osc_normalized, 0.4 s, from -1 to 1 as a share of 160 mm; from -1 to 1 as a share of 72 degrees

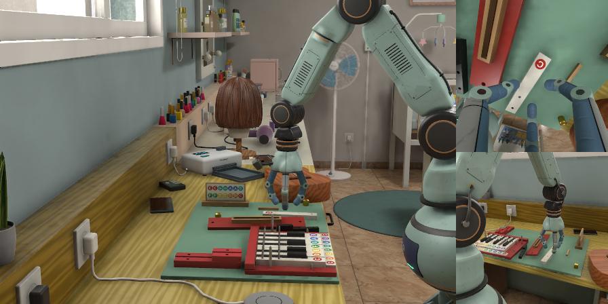R 347 -149 53, 1 0 -100, -7 -100 0, 48, tips 0 -32 147, 28 16 146, -28 16 147. Base. Camera 371 1483 521, 8 -98 -20, -100 -8 -1

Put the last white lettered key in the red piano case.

[0.008, 0.003, -0.044, 0.000, 0.000, 0.000, 0.33, 0.000, 0.000, 0.000, 0.000, 0.000, 0.000, 0.000, 0.000, 0.000, 0.000, 0.000, 0.000]
